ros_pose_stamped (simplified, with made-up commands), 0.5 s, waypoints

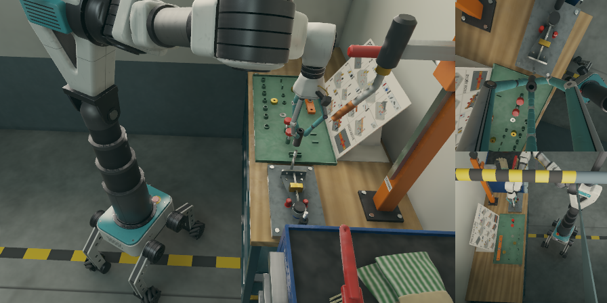R 239 -598 961, -1 -5 -100, -29 96 -4, 18, tips 0 -14 199, 13 8 199, -14 9 199. Base. Camera -467 -714 1583, 61 32 -72, 48 -88 2
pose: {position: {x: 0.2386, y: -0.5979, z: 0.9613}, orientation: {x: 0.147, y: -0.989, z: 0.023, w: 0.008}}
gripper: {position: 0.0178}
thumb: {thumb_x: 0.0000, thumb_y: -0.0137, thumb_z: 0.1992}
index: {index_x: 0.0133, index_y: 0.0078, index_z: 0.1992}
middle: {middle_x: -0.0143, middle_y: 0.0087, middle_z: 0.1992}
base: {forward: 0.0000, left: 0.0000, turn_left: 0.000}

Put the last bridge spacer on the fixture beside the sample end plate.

pose: {position: {x: 0.2225, y: -0.6047, z: 0.9563}, orientation: {x: 0.138, y: -0.990, z: 0.022, w: 0.013}}
gripper: {position: 0.0033}
thumb: {thumb_x: 0.0000, thumb_y: 0.0009, thumb_z: 0.1945}
index: {index_x: -0.0087, index_y: -0.0038, index_z: 0.1902}
middle: {middle_x: 0.0083, middle_y: -0.0033, middle_z: 0.1894}
base: {forward: 0.0000, left: -0.0001, turn_left: 0.000}
